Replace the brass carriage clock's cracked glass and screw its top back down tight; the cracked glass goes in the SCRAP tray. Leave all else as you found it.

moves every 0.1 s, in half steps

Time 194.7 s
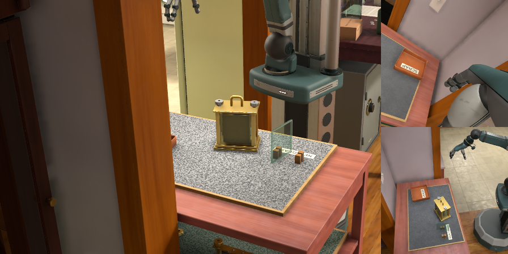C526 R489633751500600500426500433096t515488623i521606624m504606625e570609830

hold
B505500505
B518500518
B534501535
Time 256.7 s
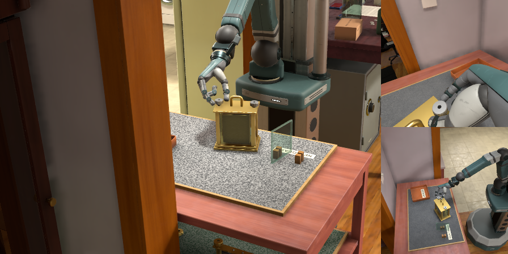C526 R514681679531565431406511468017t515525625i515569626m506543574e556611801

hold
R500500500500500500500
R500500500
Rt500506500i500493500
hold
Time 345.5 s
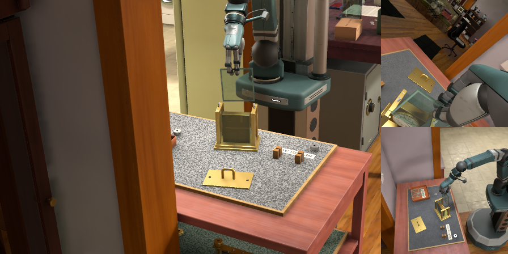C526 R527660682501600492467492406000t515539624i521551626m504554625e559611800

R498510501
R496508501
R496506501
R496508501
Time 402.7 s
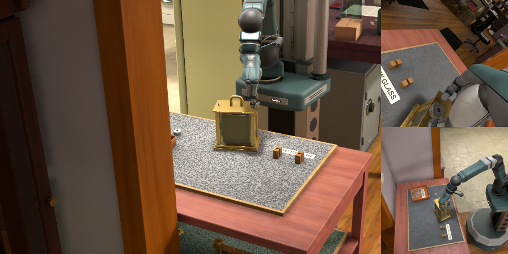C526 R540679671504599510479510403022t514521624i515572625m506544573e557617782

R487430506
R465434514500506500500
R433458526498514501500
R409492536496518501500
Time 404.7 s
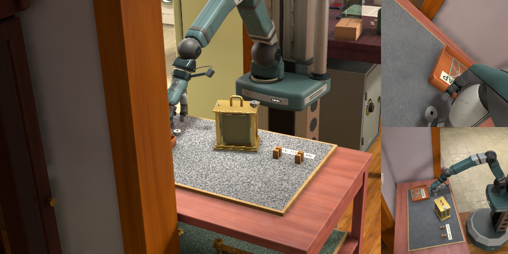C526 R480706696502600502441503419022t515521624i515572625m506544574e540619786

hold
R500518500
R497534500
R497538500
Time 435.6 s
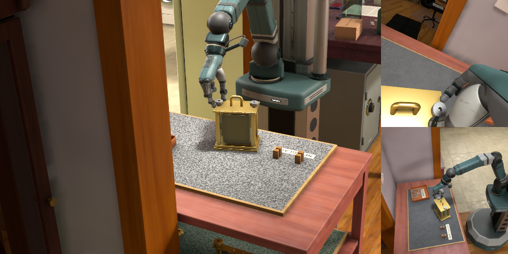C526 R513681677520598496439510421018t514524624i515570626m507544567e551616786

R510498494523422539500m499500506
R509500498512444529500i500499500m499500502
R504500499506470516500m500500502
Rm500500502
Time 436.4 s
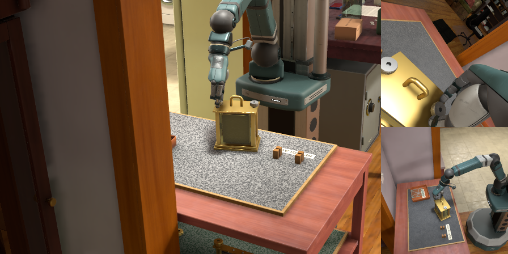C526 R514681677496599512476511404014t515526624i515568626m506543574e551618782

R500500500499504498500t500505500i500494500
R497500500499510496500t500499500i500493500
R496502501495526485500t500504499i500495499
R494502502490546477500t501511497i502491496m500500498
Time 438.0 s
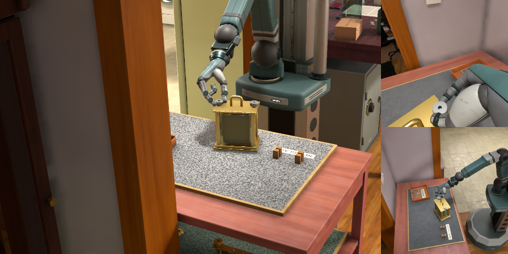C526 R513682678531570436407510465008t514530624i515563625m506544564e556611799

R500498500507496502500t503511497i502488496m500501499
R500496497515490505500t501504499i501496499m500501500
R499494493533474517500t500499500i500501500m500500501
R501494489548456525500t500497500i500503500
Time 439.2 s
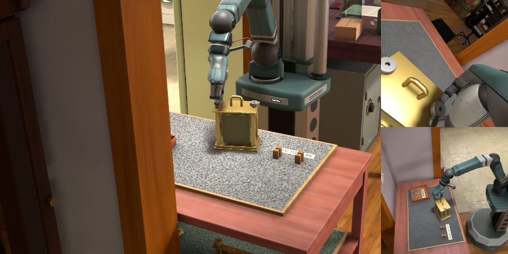C526 R514681677496599512474510404015t515525624i515569625m507543571e550618782

Rm500500502
Rm500500502
Rt501504500i500495500
hold
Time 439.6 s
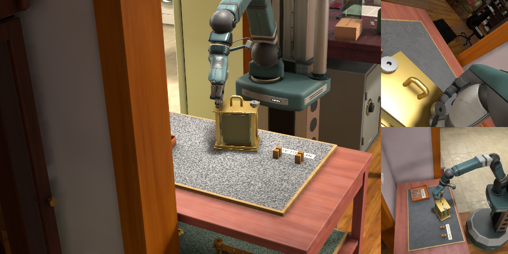C526 R514681677496599512476511404013t515527624i515567626m507543574e550618782

R500500500499502498500t500504500i500495500
R500500500499504498500t500499500i500495500
R498500501499508496500i500495500
R497502503495526485500t500503499i500497499
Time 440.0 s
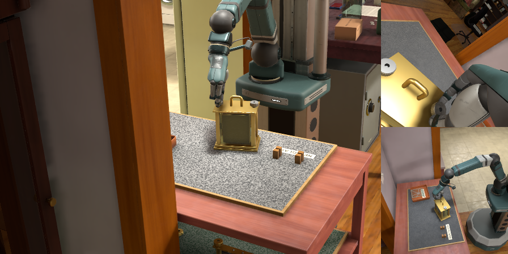C526 R514681677497599512473510404012t515526624i515563626m507543574e550618782

R494502502489548475500t501510498i501492497m500501498
R492500507480568464500t501515496i502486495m500500497
R492502509472582458500t502516496i502485495m500500497
R493502514458586454500m500500497
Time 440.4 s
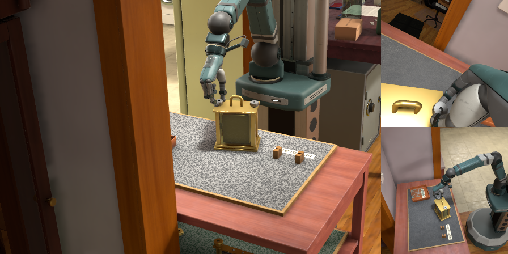C526 R514681677523597493435510425009t514529624i515562625m507543571e551616786

R495504515447582456500m500500497
R497506515443568462500m500500497
R499506514444550469500t503514496m500500497
R501504510464528483500
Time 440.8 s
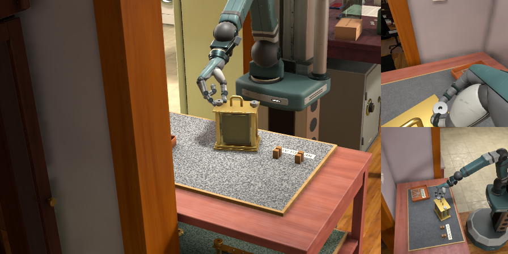C526 R513682678532572439407510464008t514530624i515563625m507544567e555611798

R500502506486510493500m500500497
hold
Rm500500497
Rt502511497i502488496
R500498500507496502500t501504499i501496499m500500501
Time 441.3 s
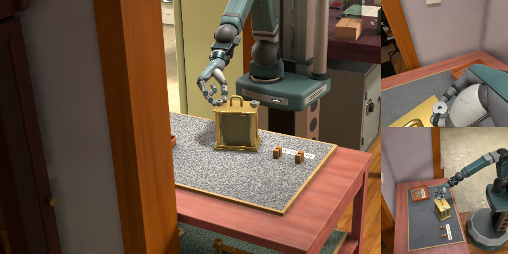C526 R513682678531571436407510465008t514530624i515562625m507544564e556611799

R502498499515490505500t500499500i500501500
R502496493533474517500t500497500i500503500
R501494489548456528500t500496500i500504500
R503494485554436535500
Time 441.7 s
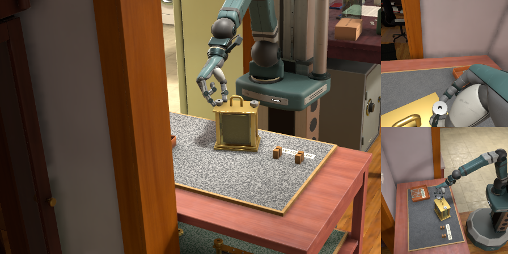C526 R513682678532586460414509451013t515527624i515566625m507544565e554613794

R504494486552422542500t500499500i500503500m500500502
R506496489542414546500m500500505
R509498492534412545500t501500500m499500506
R510498494521426537500m499500505
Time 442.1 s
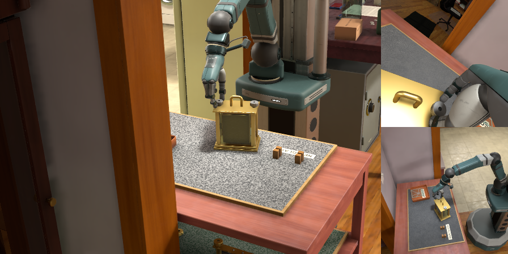C526 R513681677511599506454510412016t515525624i515569626m507544570e550617784

R507500496511446528500
R504500499505472515500m500500502
R503500500501490504500m500500502
hold
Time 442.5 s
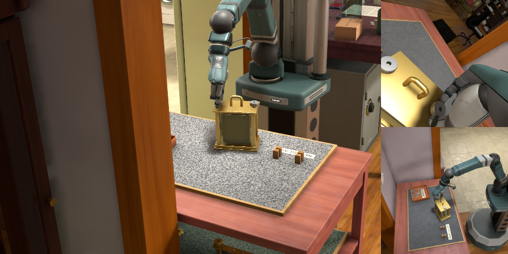C526 R514681677495599512476510404016t515525624i516569626m506543573e551618782

hold
Rt500504501i500495500
R500500500499502498500
R500500500500504497500t500504500i500494500
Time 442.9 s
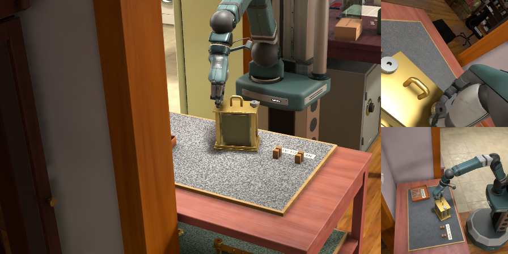C526 R514681677496599511475510404012t515528625i516565626m506543574e551618782

R498500501499508496500t500500499i500494500
R496500501495526485500i500496500
R494498502489548475500t500508498i500494498
R492500507480568464500t501515497i501489496m500500497
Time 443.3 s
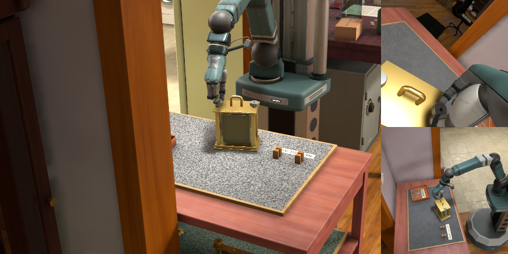C526 R514681677512599505453510412010t515528624i515562626m506543574e550618783

R491502511472582458500t502519495i502485494
R493502514459586456500m500500497
R495504515447582456500t502516496m500500497
R497506515440568462500m500500497
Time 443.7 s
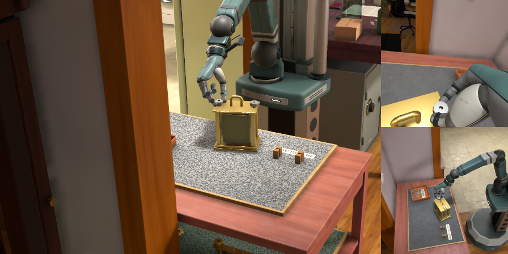C526 R514682678532585459413509451008t515531624i515563625m506544570e553613793

R498506513444552469500m500500497
R499504508466528482500
R498502504486510493500m500500497
hold
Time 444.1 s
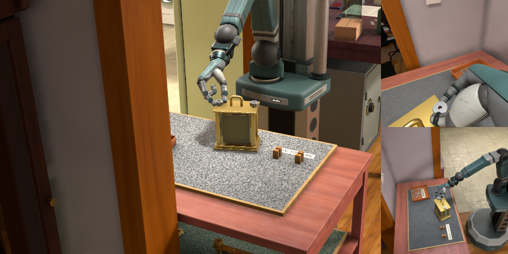C526 R513682678531570436407510465008t515530624i515563625m506544567e556611799

Rm500500497
R500498500503498500500t501512497i502488497
R500498500507496502500t501504499i501496499m500500501
R500498500514490507500t500499500i500501500
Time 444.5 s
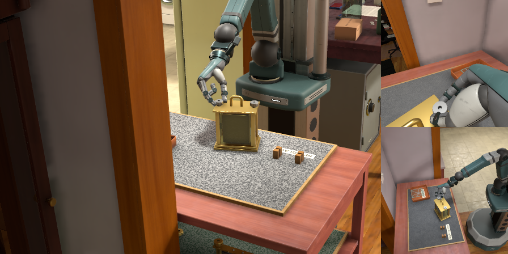C526 R513682678532573439407510464009t515530625i515564625m506544565e556611799

R500496494533474517500t500497500i500503500
R501494489549456526500t500495500i500504500
R503494485554436535500t500496500
R504494486552422542500m500500502
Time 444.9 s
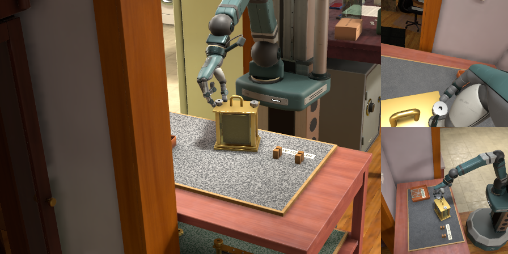C526 R513681677528594480424509435016t515525625i515568626m506544566e553614791

R506496489542414546500m500498504
R511498491532414544500m500498504
R510498494521426537500m500499504
R507500496512446529500
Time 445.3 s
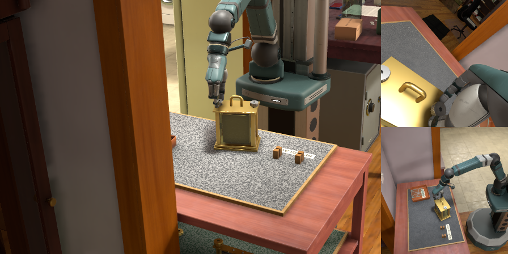C526 R514681677501599511468510406015t515525625i515569626m506542571e550618783

R503500500506470516500
R503500500m500501502
hold
hold
Rt500506500i500495500m500501501
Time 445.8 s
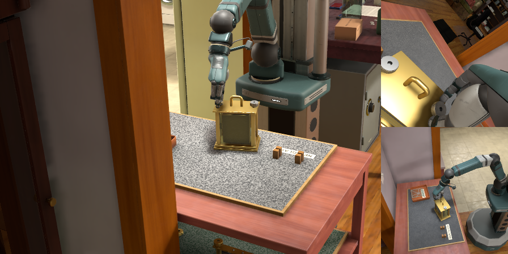C526 R514681677495599512476511403016t515525625i515569626m506543573e551618782

R500500500499502498500m500501501
R500500500499504498500t500506500i500494500
R497500500499510496500t500500499i500494500
R496500501495526485500t500505499i500496499
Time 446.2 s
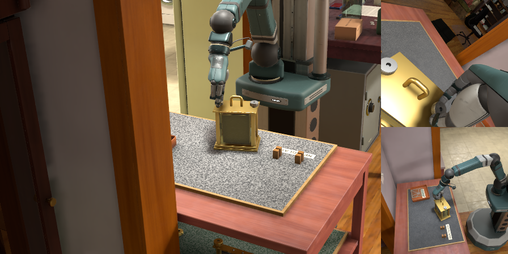C526 R514681677498599511473510404011t515528625i515564626m506544574e551618782

R494500502489546475500t501511497i501491497m500500498
R492500507480568464500t502518495i502486495m500500497
R492500509471582457500t503518495i502485495m500500497
R494502511458586454500m500500497
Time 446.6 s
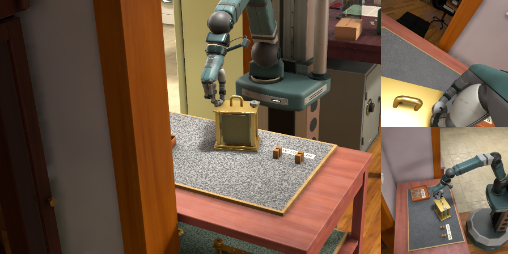C526 R514681677523597492435509425008t513530624i515563625m507544572e551616787

R495504515448582455500i503484495m500500497
R497506515443568462500m500500497
R499506514444552469500t505516495m500500497
R499504508463528482500
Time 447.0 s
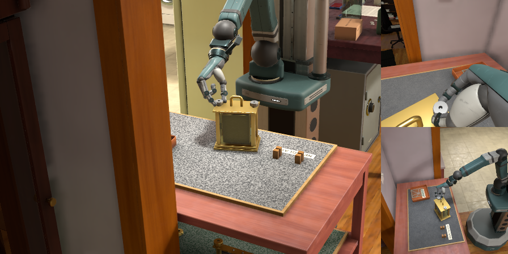C526 R514682678532575442408510462008t513531624i516563626m507544568e555611798

R498502504486510493500m500500497
hold
Rm500500497
hold
hold
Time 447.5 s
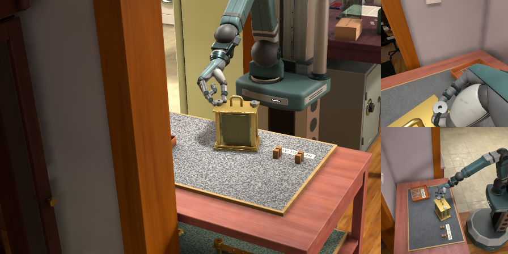C526 R514682678532571437407511465008t513531624i516563626m507544564e556611799

Rt506515496m500501499
hold
hold
R497498500505496503500t503508498i501491497
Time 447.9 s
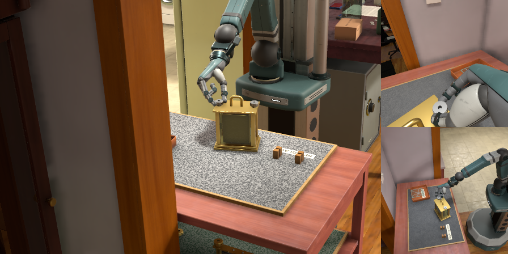C526 R514682678532571437407511465008t514531624i516563626m507545563e556611799

R499496498514490507500t499500500i500501500m500499500
R499494493531476515500t500498500i500503500
R499494490548456525500t500497500i500504500
R501494486555436537500t501495500i500505500m500500503
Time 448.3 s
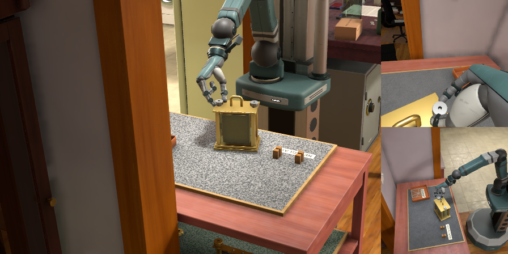C526 R513681678532586460413509451012t513528624i516566626m507544563e554613794

R504496486552422542500t501495500i499504500m500500506
R506496489543414544500t501498500i499501500m500500506
R509498492534414545500t501500500m500500506
R509498495521426537500m500500502
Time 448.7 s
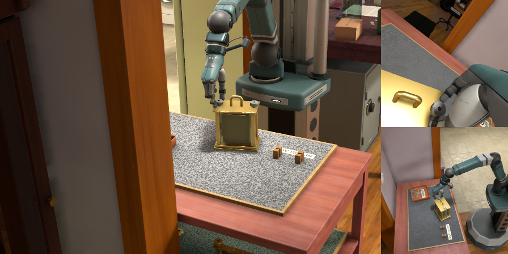C526 R513681677511599506453510412017t514524624i515569626m507544570e550617784

R507500496511446528500m500500502
R504500499505470515500m499500502
hold
Rm500500502
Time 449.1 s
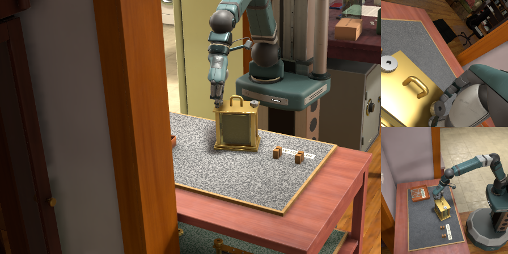C526 R514681677495599512476511404017t515524624i515569626m506544572e550618782

R500500500500500500500m500500502
hold
Rt500505500i500493500
hold
R502500499499502498500t500505500i500493499
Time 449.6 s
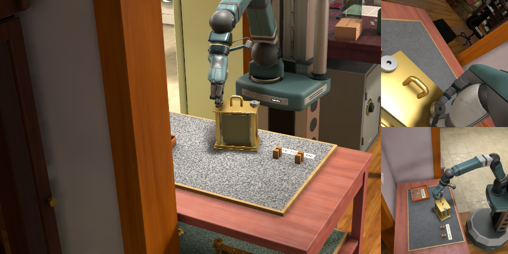C526 R514681677495599512476511404011t515528625i515564626m506544574e550618782

R500500500499504498500t500501500
R500500500499508496500t501507498i501492497m500500499
R497500503495526485500t502513496i502487496m500500497
R494500502489548475500t502516495i503483495
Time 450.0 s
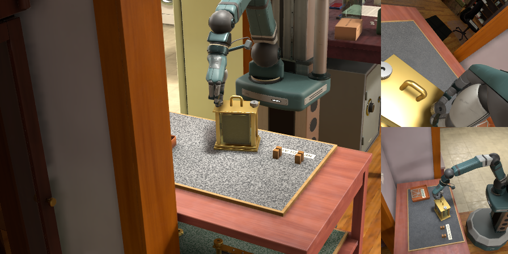C526 R514681677505599509463510408009t514529624i516562625m506544572e550618782

R492500507480568464500m500500497
R492502509472582458500t504515496m500500497
R495502512458586454500t506515496m500500497
R495504515448582455500m500500497
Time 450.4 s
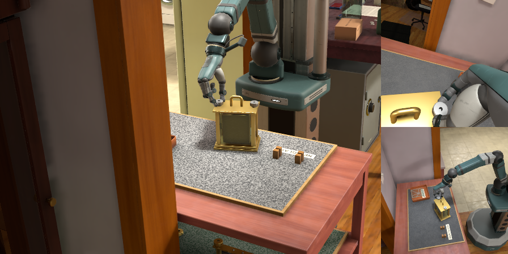C526 R514681677530591473420509441008t510530624i517562626m506544569e552615790

R497508515443568462500
R499508514444552469500t509515496m500500497
R498506510463528482500
R498502507486510493500t507514496m500500497
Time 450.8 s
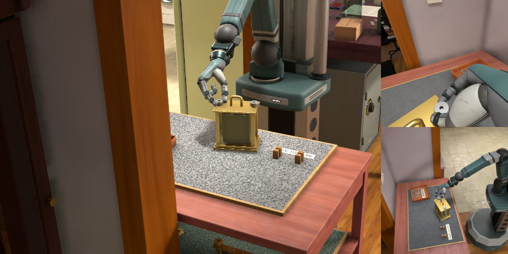C526 R514682678532571437407510465007t515531624i517562626m506544566e556611799

hold
hold
R497498503507496502500t502507498i500492497
R498498501517490507500t499500500i500500501m500500501
